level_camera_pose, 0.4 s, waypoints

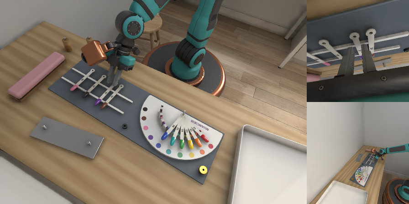R -117 611 487, -29 82 -49, 86 0 -51, 16. Camera 653, 6 84 54, 100 -7 0
R471653372471582451586500449016

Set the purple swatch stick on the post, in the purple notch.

R470656370
